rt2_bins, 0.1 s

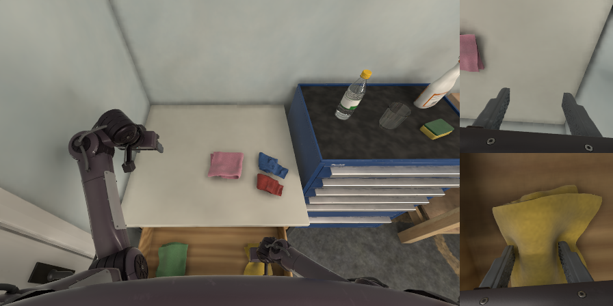R 289 -132 645, 3 0 -100, 1 100 0, 55. L 554 269 1059, 37 0 -93, 1 100 0, 66. Base. Head 0 54. Camera 127 1 1637, 58 0 -81, 0 -100 0

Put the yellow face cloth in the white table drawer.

0 128 128 128 128 128 128 121 128 128 128 128 128 128 102 128 128 128 128 128
